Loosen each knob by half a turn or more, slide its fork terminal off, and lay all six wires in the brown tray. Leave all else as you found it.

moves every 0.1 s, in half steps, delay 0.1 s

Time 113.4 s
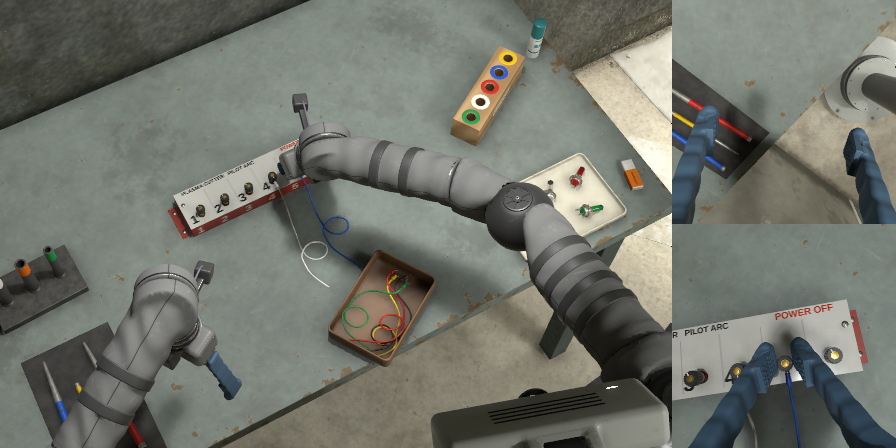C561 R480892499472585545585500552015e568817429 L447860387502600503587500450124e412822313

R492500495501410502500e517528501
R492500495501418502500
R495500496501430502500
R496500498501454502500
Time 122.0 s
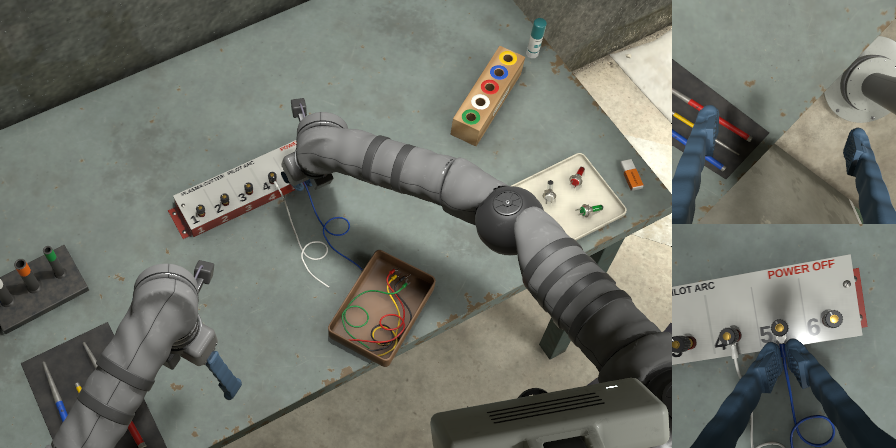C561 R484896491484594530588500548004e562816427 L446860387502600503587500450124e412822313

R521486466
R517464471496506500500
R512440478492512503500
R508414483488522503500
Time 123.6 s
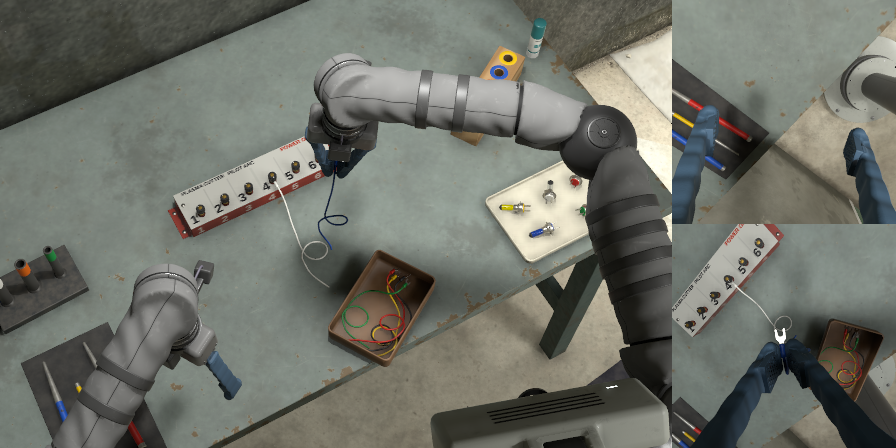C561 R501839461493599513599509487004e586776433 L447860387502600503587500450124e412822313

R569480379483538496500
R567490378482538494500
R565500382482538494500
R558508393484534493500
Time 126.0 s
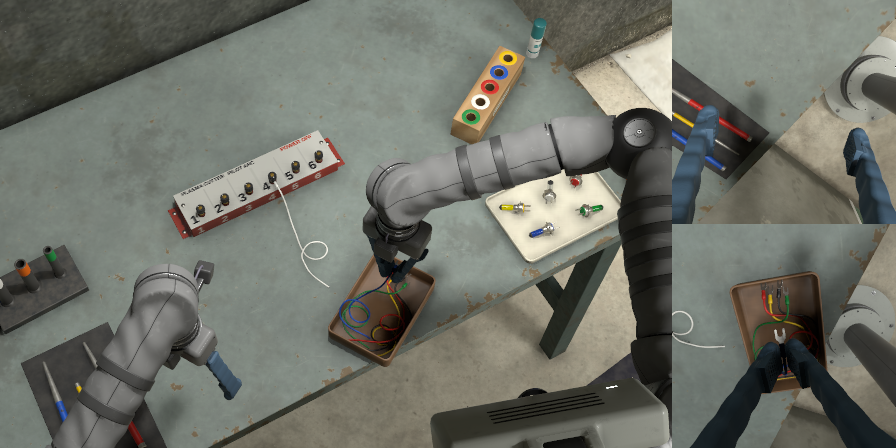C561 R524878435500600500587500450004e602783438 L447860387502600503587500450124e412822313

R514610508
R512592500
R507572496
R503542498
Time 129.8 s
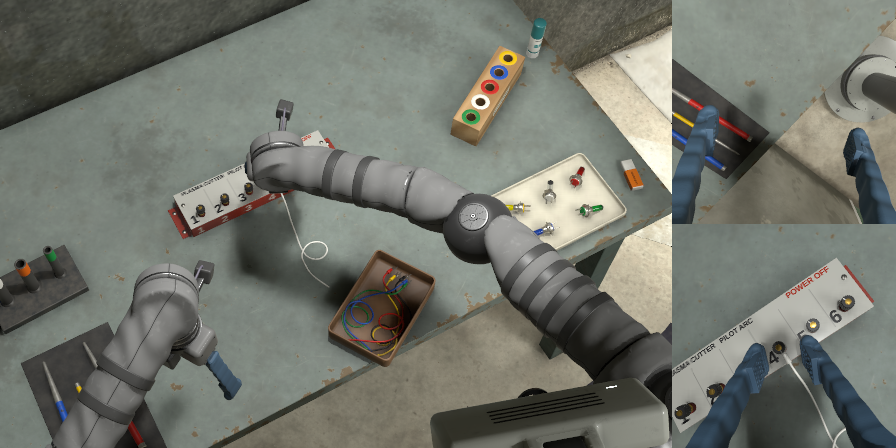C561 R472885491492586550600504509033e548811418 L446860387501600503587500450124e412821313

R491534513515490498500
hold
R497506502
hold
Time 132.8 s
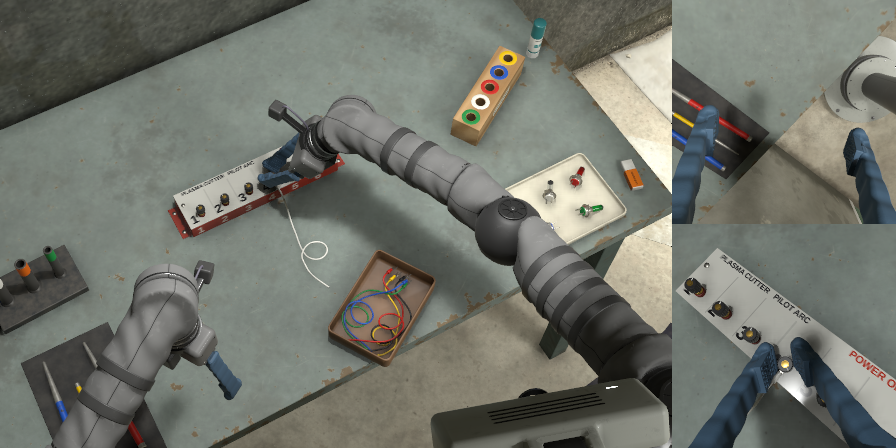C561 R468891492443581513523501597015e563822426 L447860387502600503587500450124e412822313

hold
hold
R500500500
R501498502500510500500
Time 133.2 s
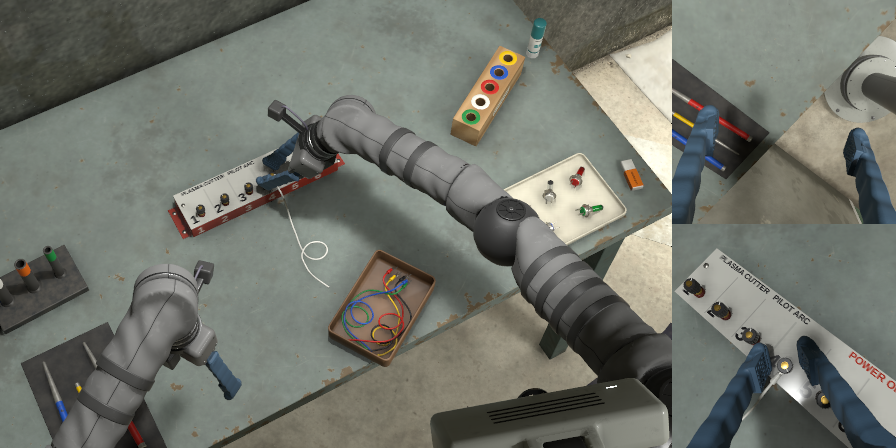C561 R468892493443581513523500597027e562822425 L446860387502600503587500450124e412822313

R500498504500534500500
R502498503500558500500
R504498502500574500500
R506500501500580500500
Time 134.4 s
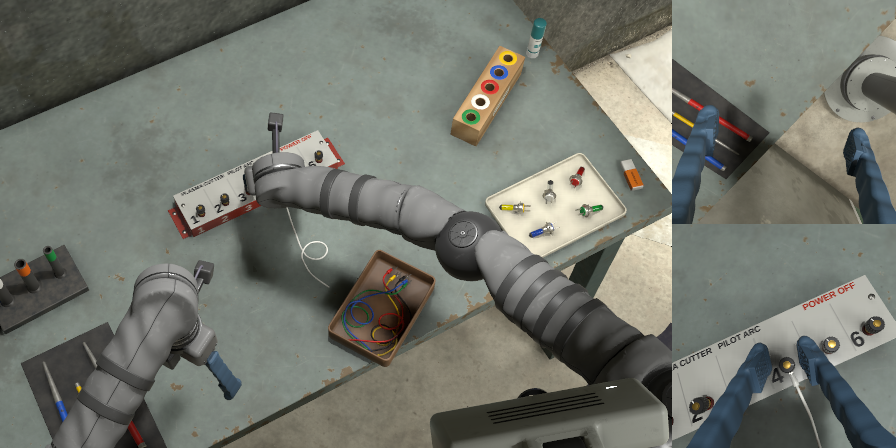C561 R470891494488581557598500520027e548817417 L446860387501600503587500450124e412821313

hold
hold
R500502500500500500473
hold
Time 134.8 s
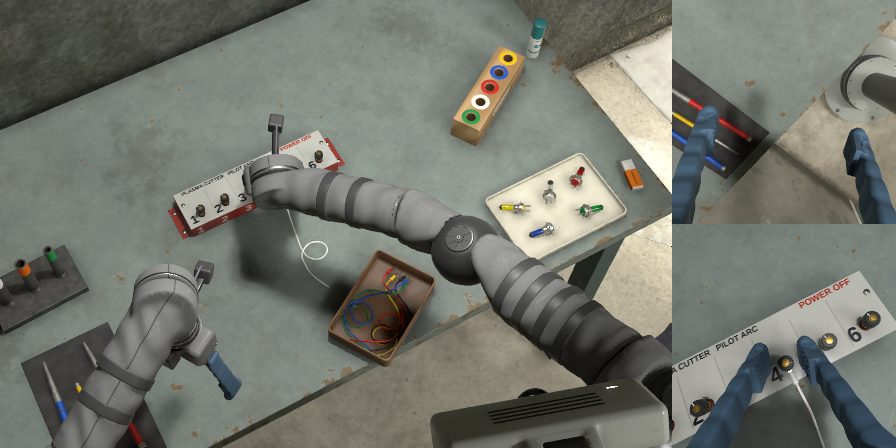C561 R470891494490581558599500517027e546817415 L446860387502600503587500450124e412822313

hold
hold
hold
R500498500500500500500
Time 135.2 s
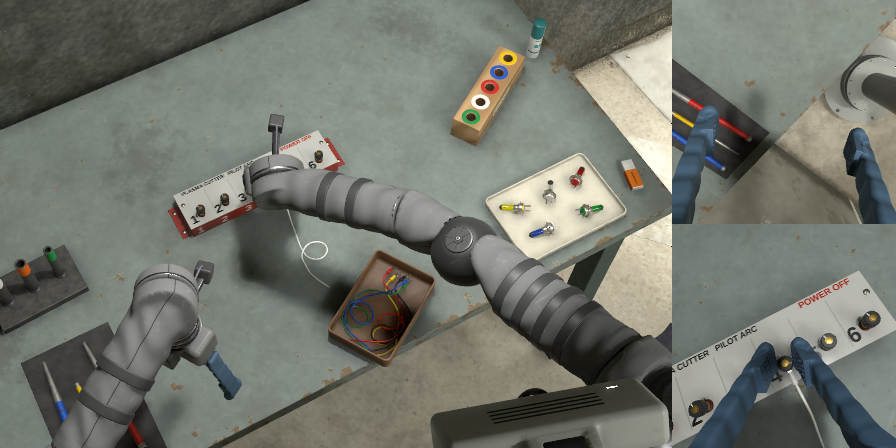C561 R470892494490581558599500517015e546817415 L446860387502600503587500450124e412822313

hold
R498498501500486500500
R496498500500464500500
R496498500500442500500
R494498499500424500500
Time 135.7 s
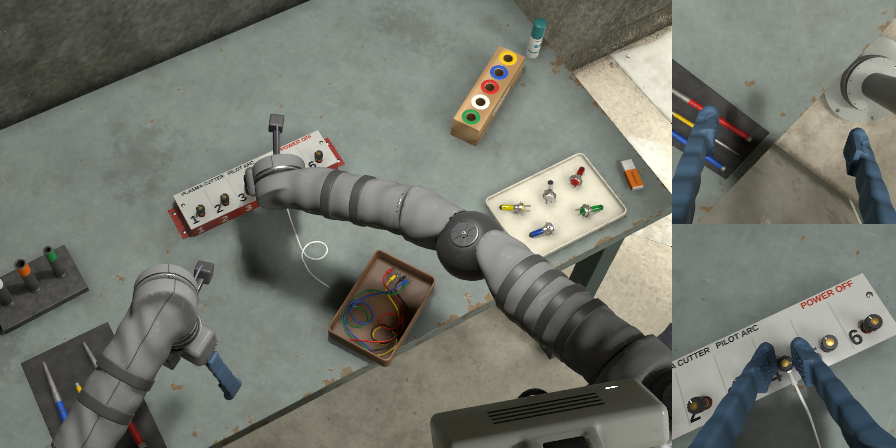C561 R470892494486581557597500524015e550816418 L447860387502600503587500450124e412822313

R493500497500414500500e592496556
R493500497500410500500e578510541
R493500497500412500500e557524523
R493500497501414502500e534536509
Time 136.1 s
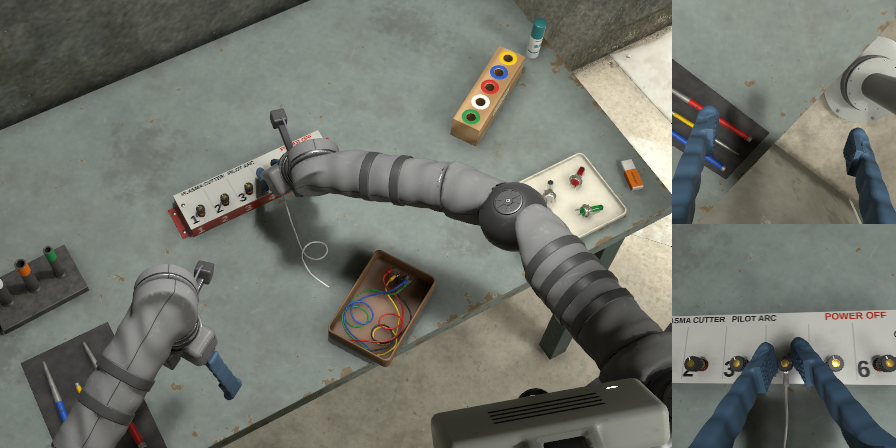C561 R469892494462581544576500565015e565815428 L447860387502600503587500450124e412822313

R493498497501420502500
R494498499501426502500
R496500498501444502500
R497500499502466503500
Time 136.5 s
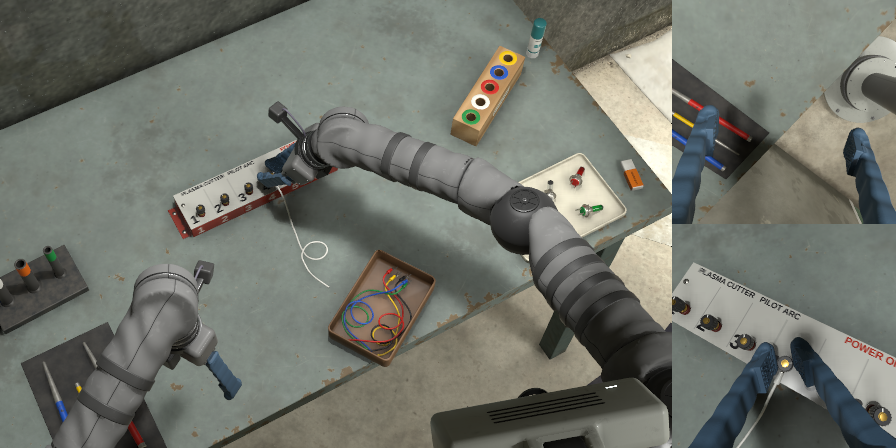C561 R468892493446582521537501593015e568821428 L447860387502600503587500450124e412822313

hold
R498500501503496501500
hold
hold
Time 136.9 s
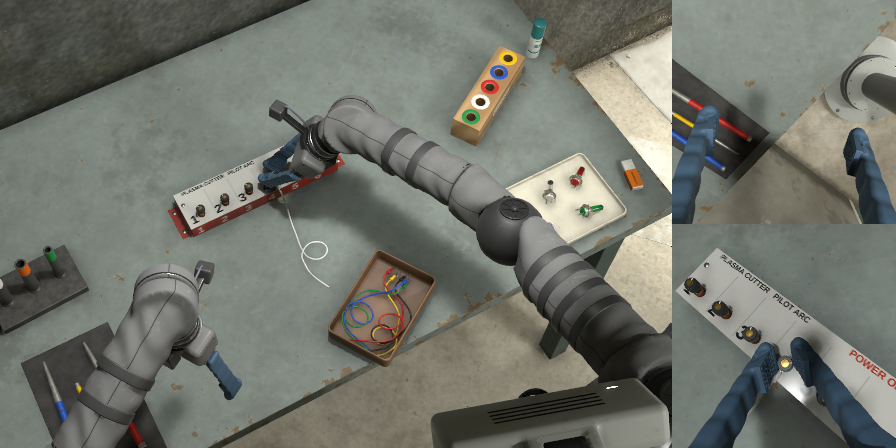C561 R468892492442581513523501597015e563823426 L447860387502600503587500450124e412822313

R498500501502500499512
hold
hold
hold
R499500503500506500500
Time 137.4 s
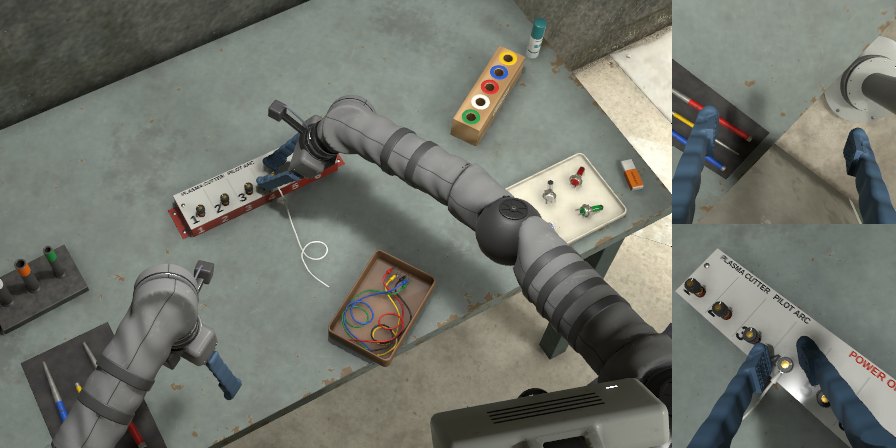C561 R468891492443581513523500597027e563822426 L446860387502600503587500450124e412822313

R500498504500526500500
R501498506500550500500
R504498502500570500500
R504500502500578500500
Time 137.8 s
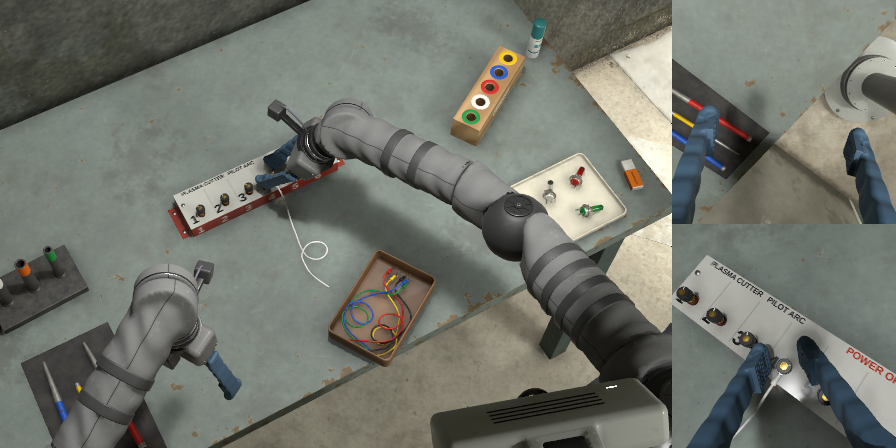C561 R468891493445581520535500594027e567822428 L447860387502600503587500450124e412822313

R506502501498584501500e476452499
R507500503498590501500
R507498503501596502500
R508498505503596501500
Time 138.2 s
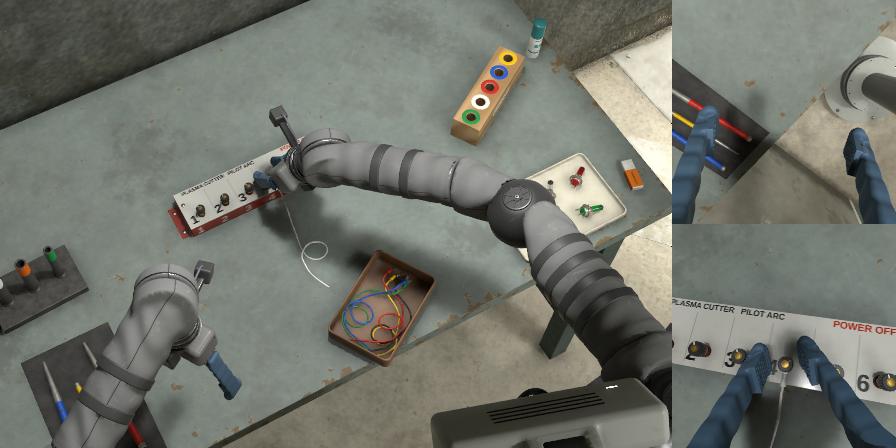C561 R469892493460581542573500568027e566814429 L447860387502600503587500450124e412822313

R506498506502592499500
R506498501500568500500
hold
R505502497500516500500
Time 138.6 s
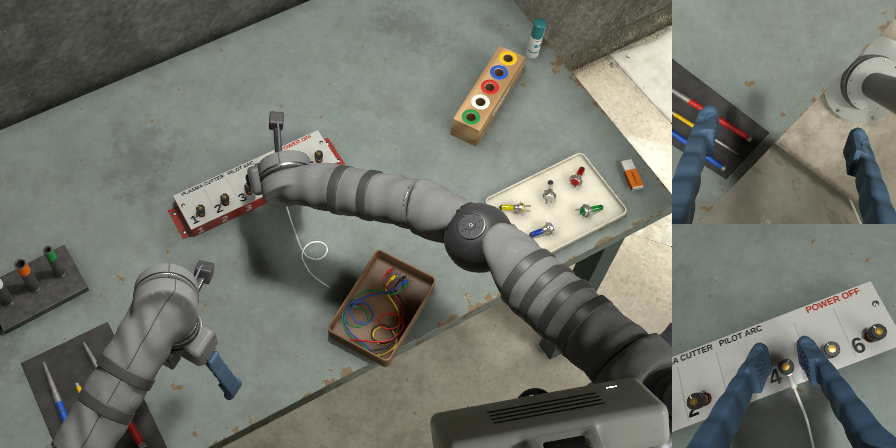C561 R469891494486581557597500524027e549816418 L446860387501600503587500450124e412821313

hold
hold
hold
R501500502500500500473
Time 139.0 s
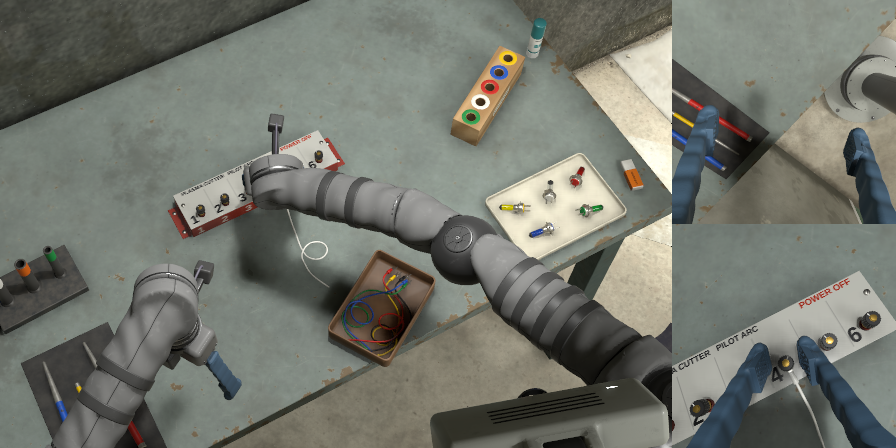C561 R470891494490581558599500517027e546817415 L446860387502600503587500450124e412821313

R500500500
hold
hold
hold
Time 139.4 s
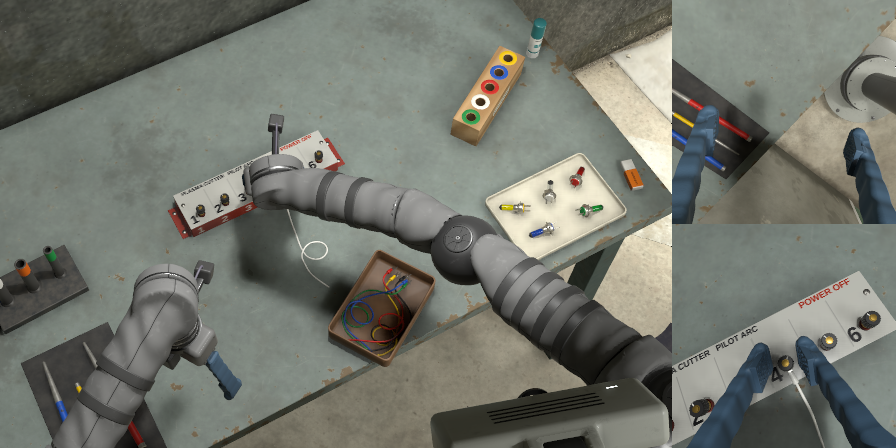C561 R470892494490581558599500517017e546817415 L446860387502600503587500450124e412822313

hold
R498500501500492500500
R498500501500474500500
R496500500500452500500
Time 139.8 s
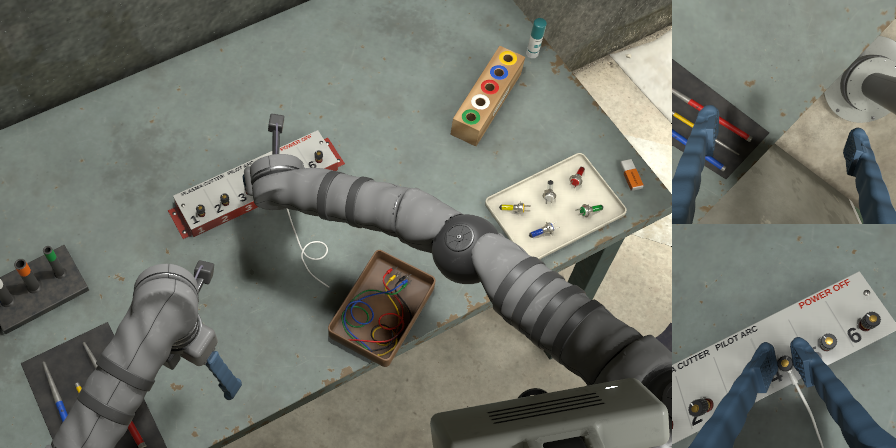C561 R470892494488581558598500519015e546817415 L446860387502600503587500450124e412822313

R494500499500430500500e592476568
R494500499500418500500
R493500497500412500500
R493500497500410500500
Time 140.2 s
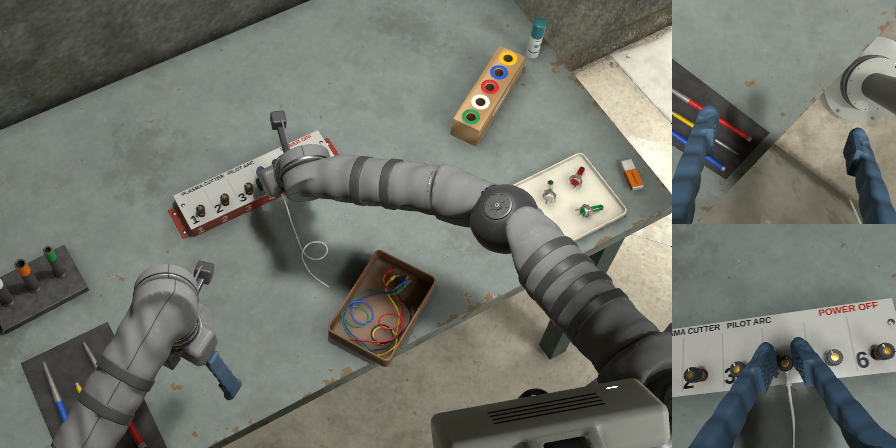C561 R469892494467581549583500555015e560813426 L447860387502600503587500450124e412822313

R493500497500412500500
R493498497501416502500
R494498499501424502500
R496500498501436502500
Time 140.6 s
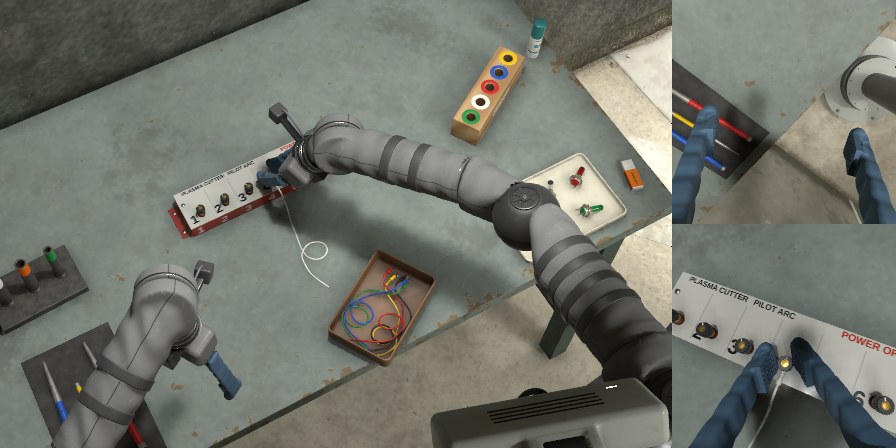C561 R468891493448582526546500589015e569818430 L446860387502600503587500450124e412822313

R496500498501458502500
hold
hold
R498500501503498501500
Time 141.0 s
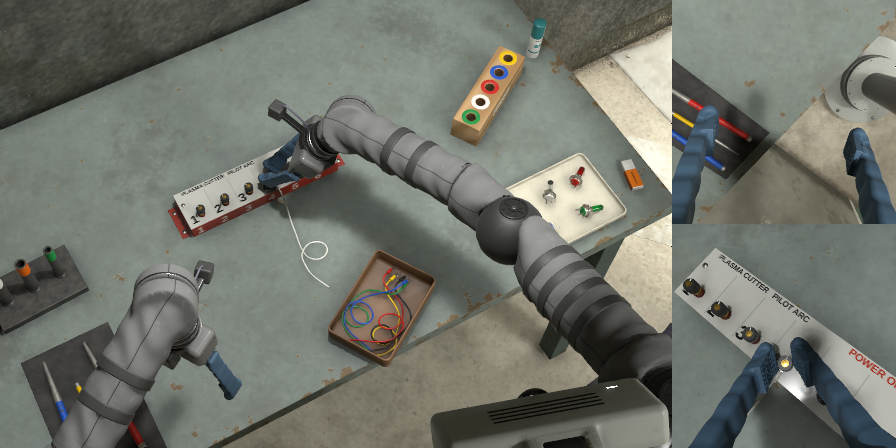C561 R468891492443581513524501597015e563822426 L447860387502600503587500450124e412822313

hold
hold
hold
R498500501500500500510
hold
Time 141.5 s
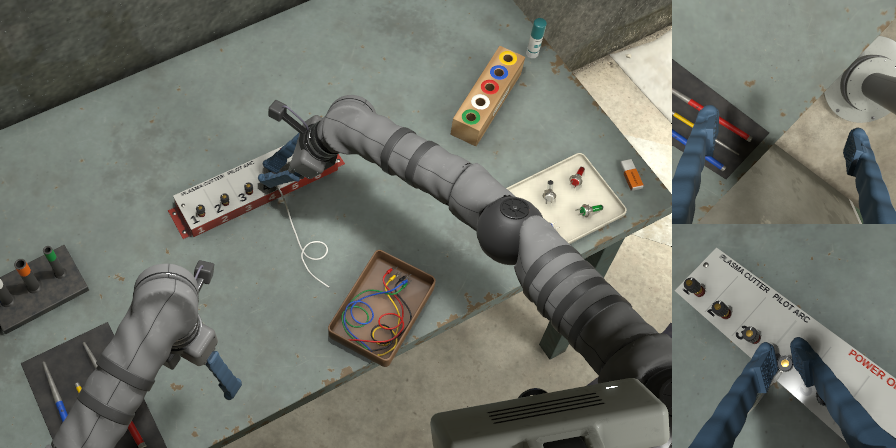C561 R468891492443581513523500597015e564822426 L447860387502600503587500450124e412822313

hold
hold
hold
hold
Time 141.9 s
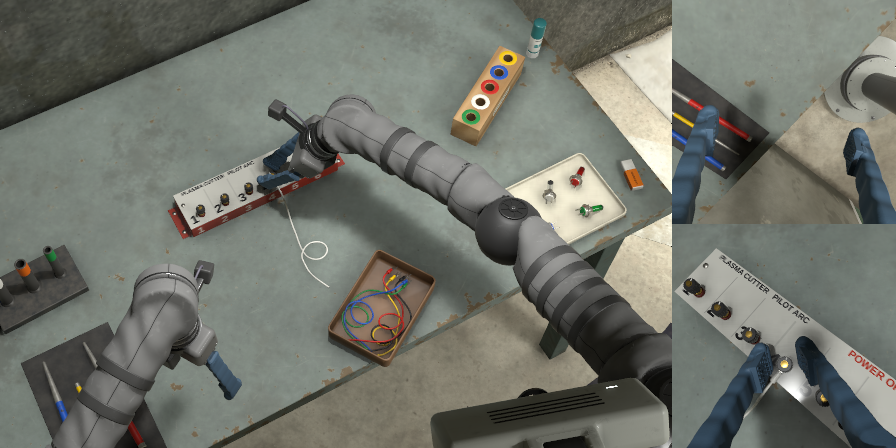C561 R468891493443581513523500597025e563822426 L446860387502600503587500450124e412822313

hold
R503500501501514497500
R511500498497538492500
R516498495495560489500
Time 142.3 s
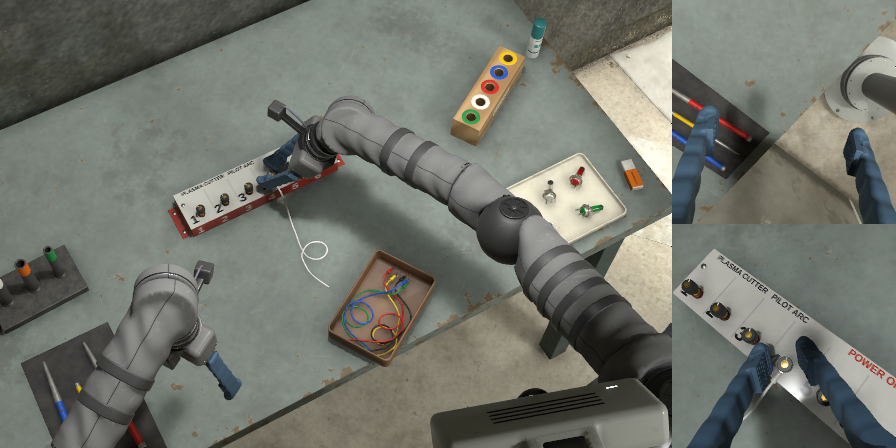C561 R468891493444582516527500596025e564822426 L446860387502600503587500450124e412822313

R519500488492574486500
R518502484489584486500
R515508479486590485500
R511514476486592485500
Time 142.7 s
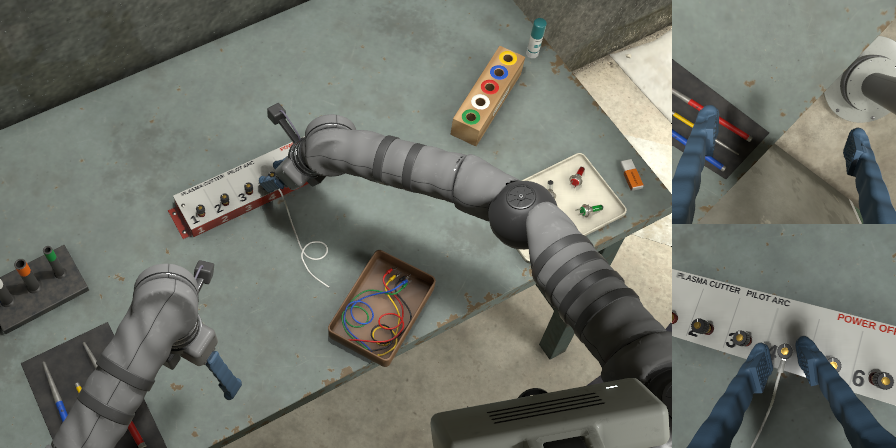C561 R471892491461587532564501577025e567816429 L447860387502600503587500450124e412822313

R507520481484568486500
R505520485485540488500
R505518490487516491500
R503510493492504495500
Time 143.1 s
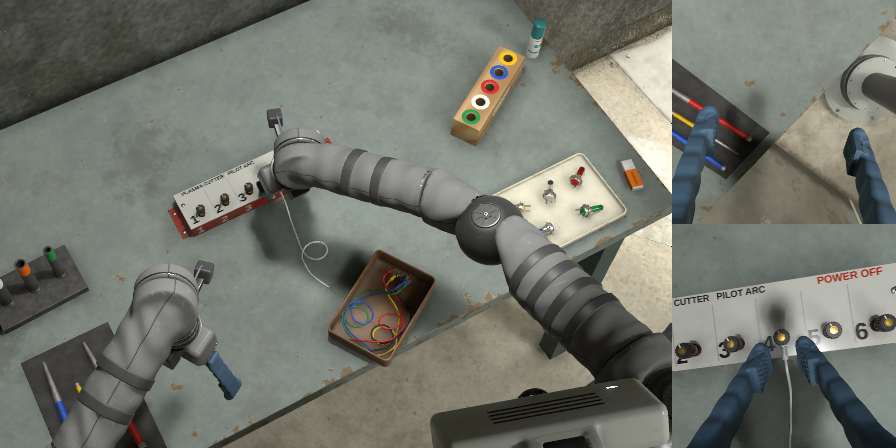C561 R472895488480592535587500549025e555815422 L447860387501600503587500450124e412821313

hold
hold
hold
R499500498500500500475
hold
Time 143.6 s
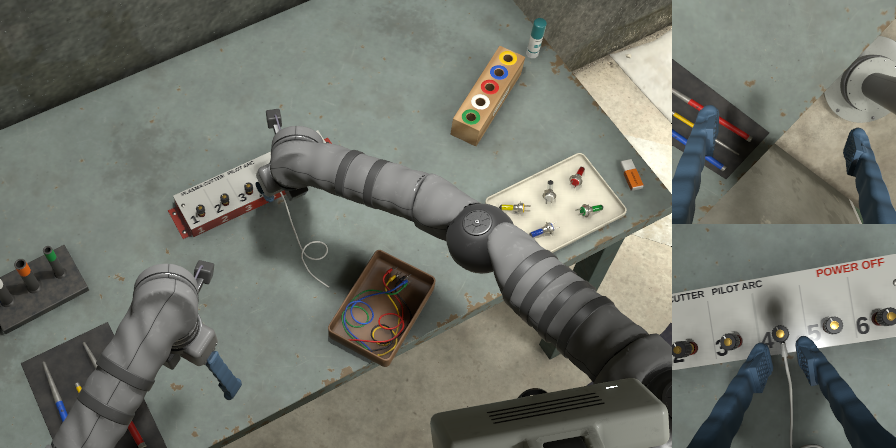C561 R473896487482593533588500548025e552817420 L446860387502600503587500450124e412821313

R500500500
hold
hold
hold
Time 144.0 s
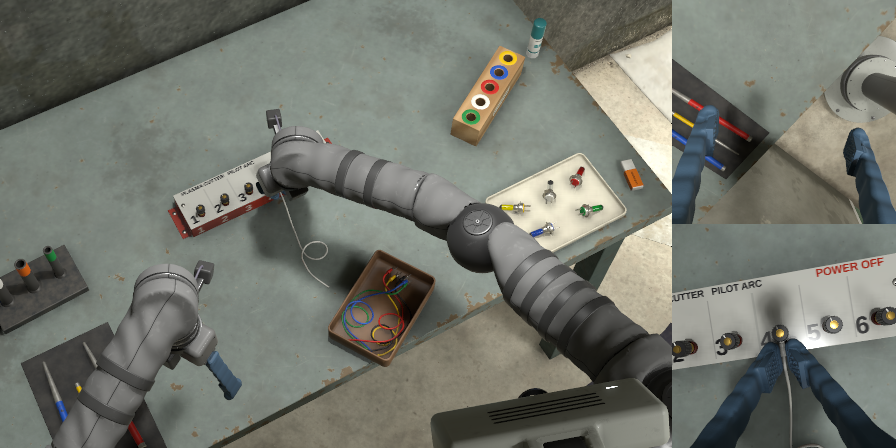C561 R473896487482593533588500548004e552817420 L447860387502600503587500450124e412822313

hold
R501500494
R504500488
R511500479
R515500472
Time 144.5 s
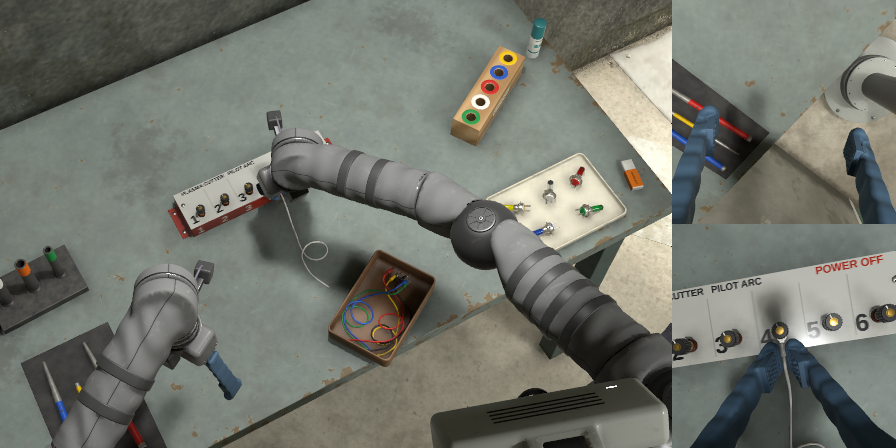C561 R473896486482593533588500548004e553816421 L446860387502600503587500450124e412822313

R518494468
R519484467
R515460472496506500500
R512438478491514501500
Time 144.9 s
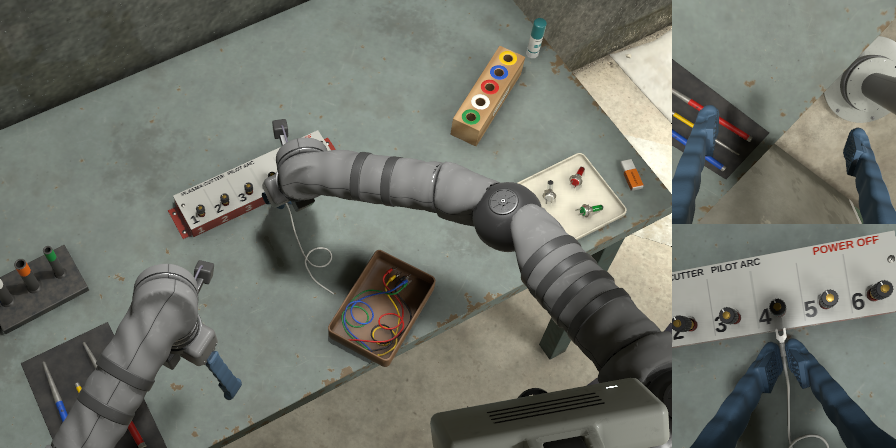C561 R476894481482592533588500548004e561813427 L446860387502600503587500450124e412822313

R511410484487524501500e512440511
R510390482483530503500e507428507
R513374480483534503500
R515368474482536502500
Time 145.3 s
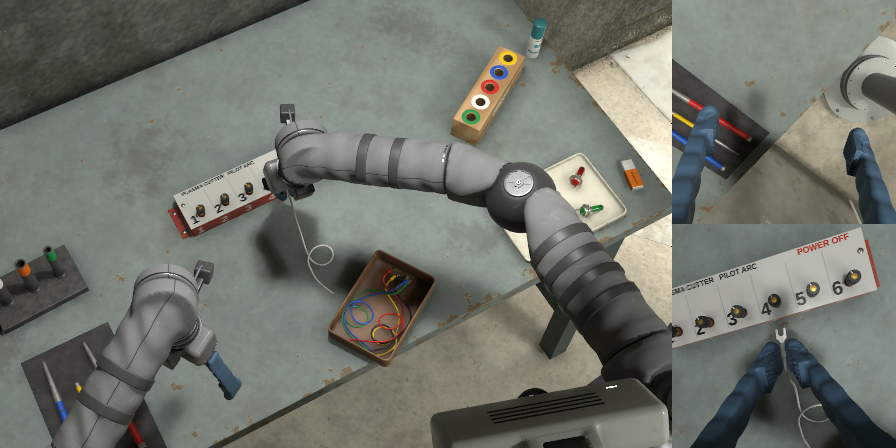C561 R478879478484594529593505536004e565804429 L446860387502600503587500450124e412822313

R520368468482538502500
R526370462481538500500
R536376452481538500500
R546384441483538499500e537410498
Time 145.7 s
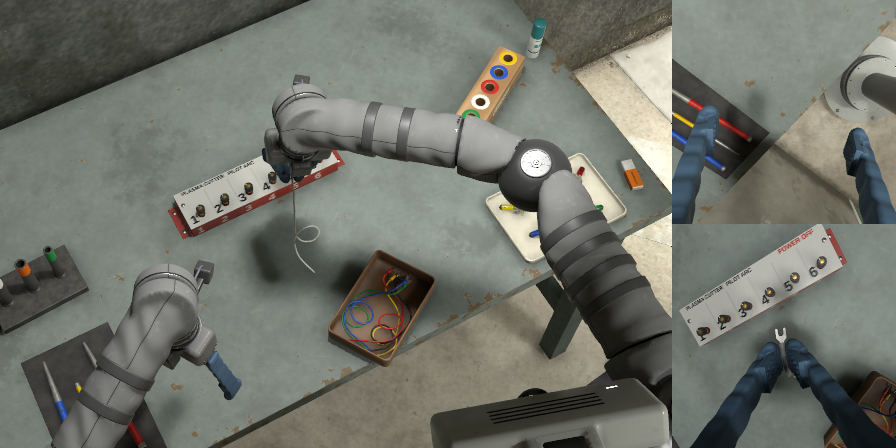C561 R481857473488597523599509514004e567791430 L446860387502600503587500450124e412822313

R558400426483538499500
R569416414485538498500
R577436405483538496500
R585452398483538496500
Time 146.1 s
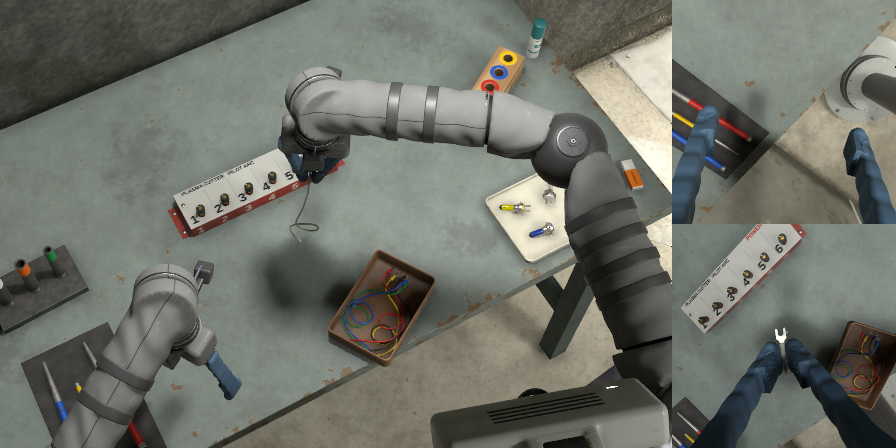C561 R491841460492598517599509492004e576776431 L446860387502600503587500450124e412822313

R588468396483540496500
R591480393483540496500
R591492393484540493500
R588502396484540493500
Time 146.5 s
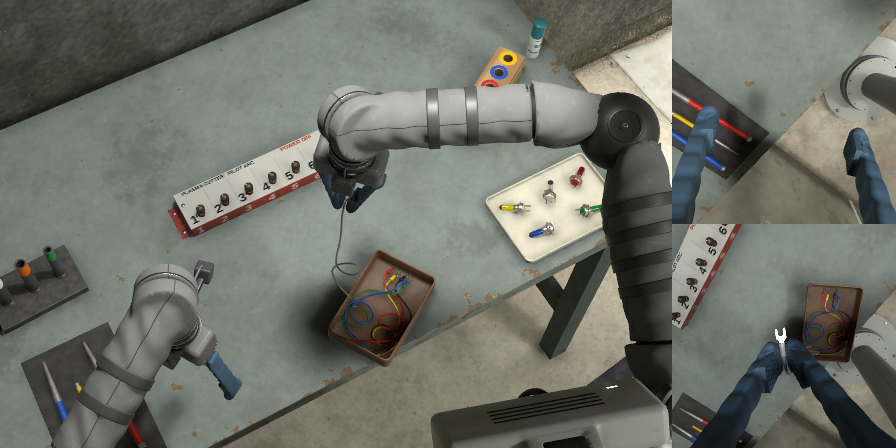C561 R506835443496599511595507469004e589765430 L447860387502600503587500450124e412822313

R579510408486536492500
R566514424487530494500
R542512450
R522508475
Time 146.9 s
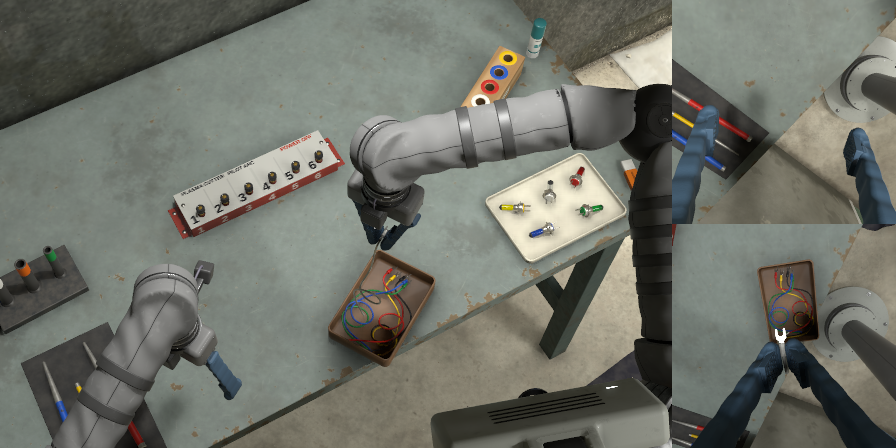C561 R518837428501600504587501451004e599758428 L447860387502600503587500450124e412822313

hold
hold
hold
hold
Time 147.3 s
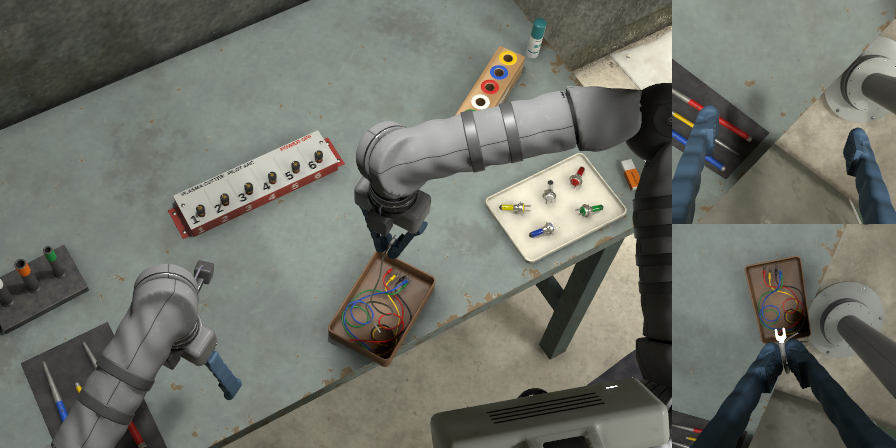C561 R520837427502600503586500449004e601757428 L446860387502600503587500450124e412822313

hold
R500528500
R500560500
R503594505
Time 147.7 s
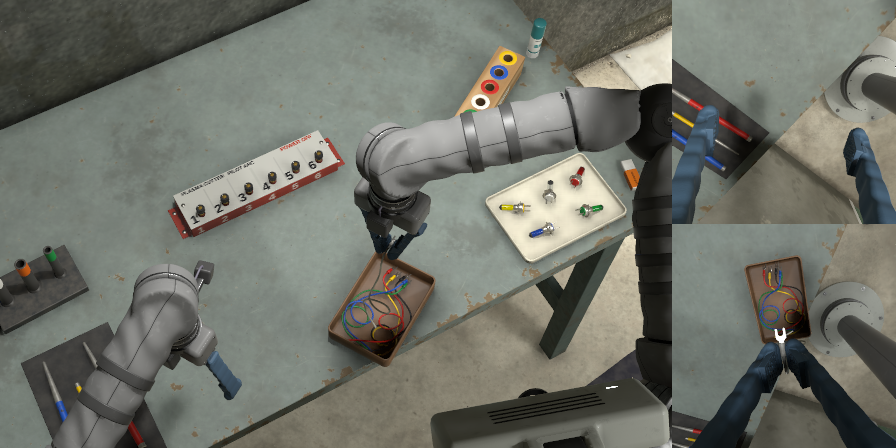C561 R520839427502600503586500449004e601757428 L447860387502600503587500450124e412821313

R504610510
R507618519
R511620529
R513618536
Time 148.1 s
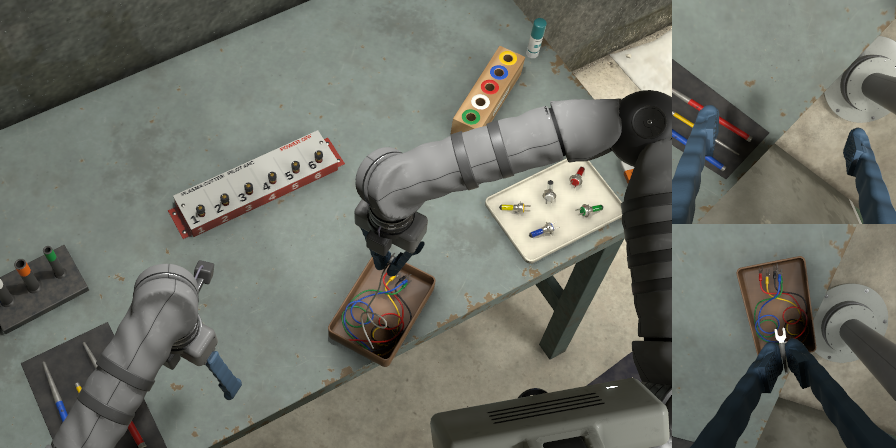C561 R521857429502600502586499449004e599766432 L446860387501600503587500450124e412821313

R519618542
R522618538501498502500
R523618533
R520616521e507580515
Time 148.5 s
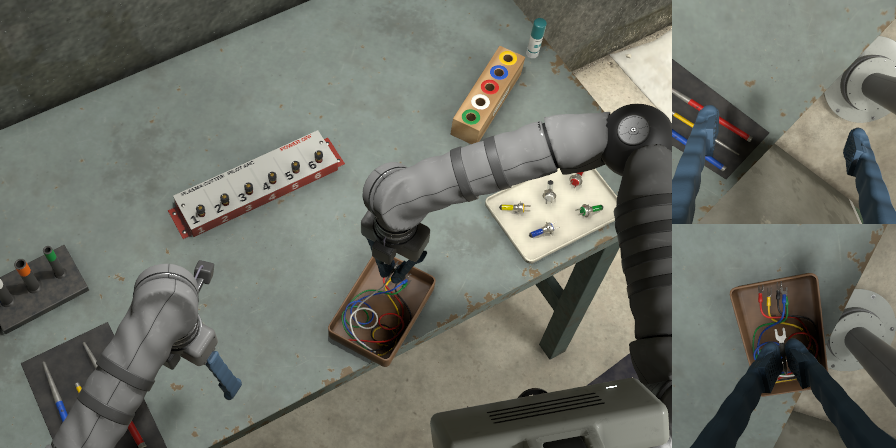C561 R524877435502600502586499450004e600779437 L447860387502600503587500450124e412821313

R515608509e503576512
R512592500
R508570497
R505542497
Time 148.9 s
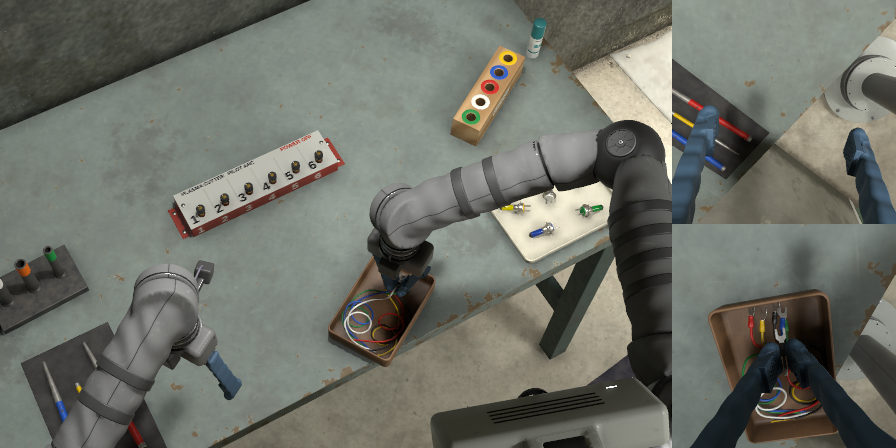C561 R526895437502600502586500450004e600792439 L447860387502600503587500450124e412822313

hold
hold
hold
hold
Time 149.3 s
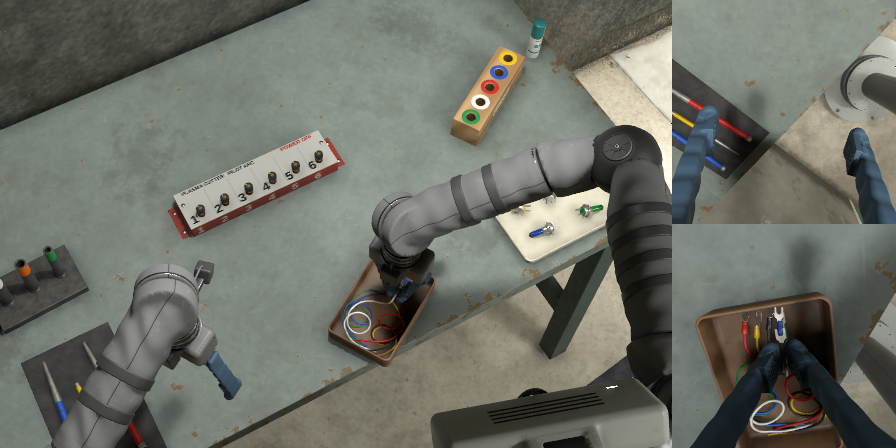C561 R527899437502600503587500450004e600795439 L446860387502600503587500450124e412821313

hold
hold
R500500500500500500527
hold
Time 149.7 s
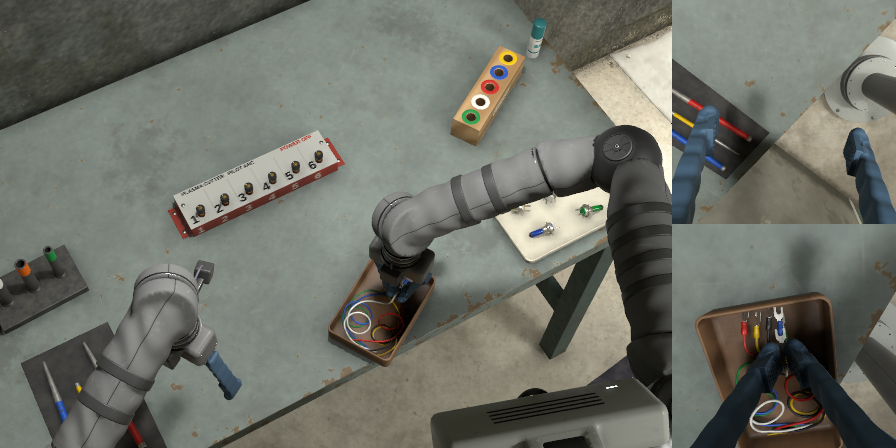C561 R527899437502600503586500450004e600795439 L446860387502600503587500450124e412821313

hold
hold
hold
hold
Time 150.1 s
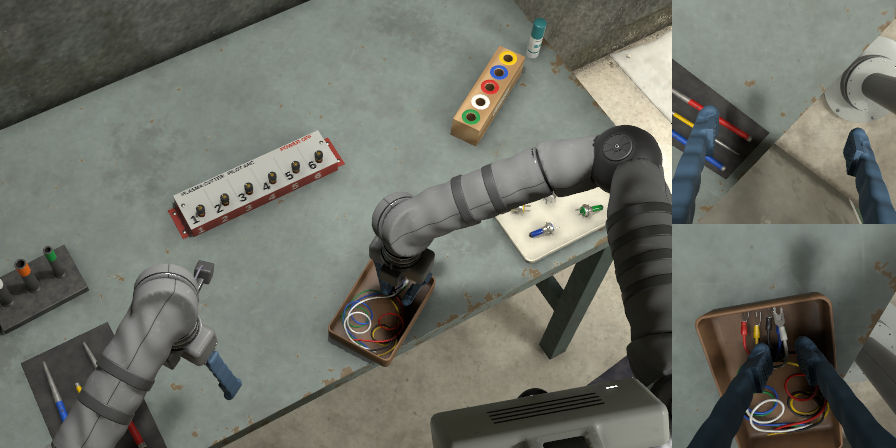C561 R527899437502600503586500450032e600795439 L446860387502600503587500450124e412821313

hold
R500484500
R499460498
R500432500
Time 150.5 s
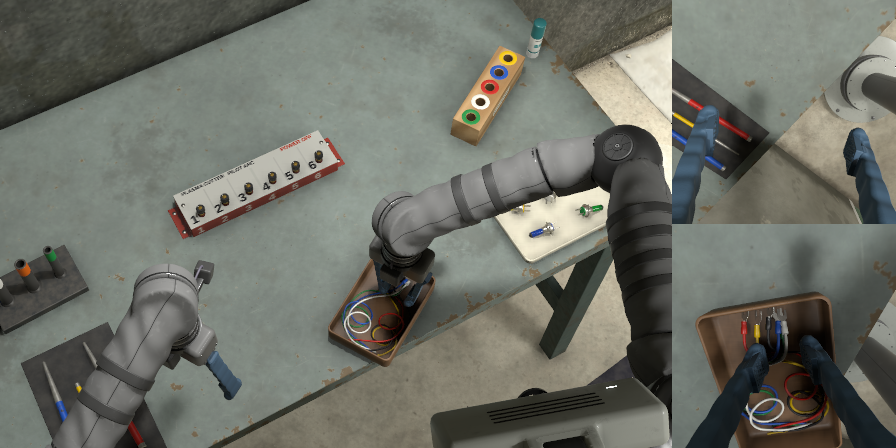C561 R527897437502600503587500450033e600795439 L446860387502600503587500450124e412821313

R500412500
R500426500
R499454498
hold
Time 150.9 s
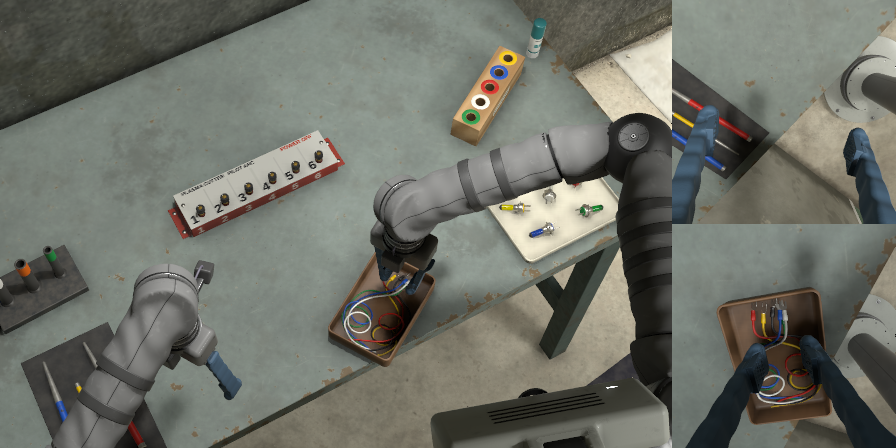C561 R527885436501600503586501450033e603787438 L447860387502600503587500450124e412822313

hold
hold
R499470498500500500540
R496438493500500500540
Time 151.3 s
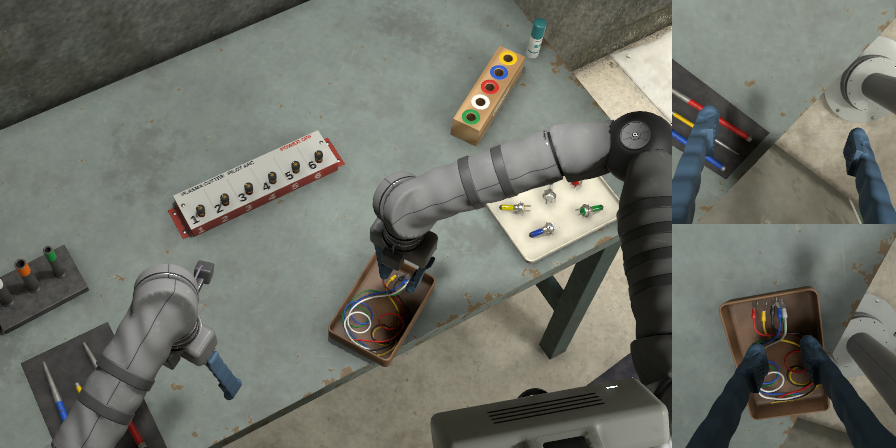C561 R527884436502600503586500450033e603786438 L446860387502600503587500450124e412821313

R489408483500500500540
R484398470500500500540
R476402458499500498540
R470412448499498498540
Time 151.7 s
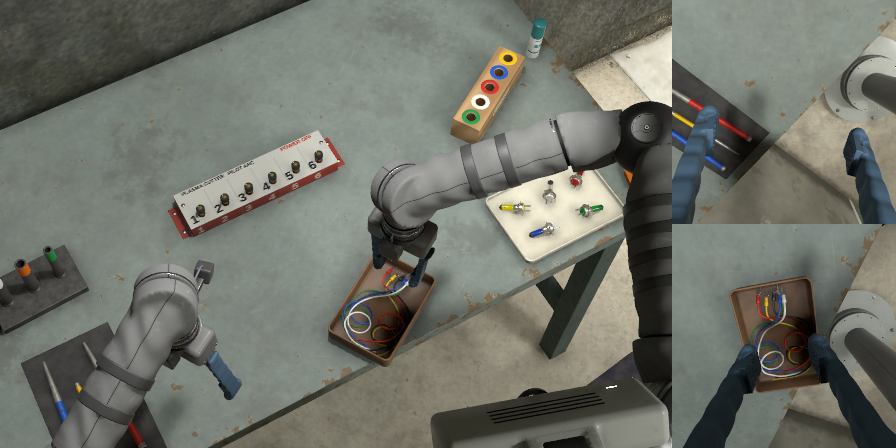C561 R525869433501600503586501450062e603778436 L446860387502600503587500450124e412821313

R469428446499498498540
R472446451500500500540
R482468467500500500540
R489484483500500500540
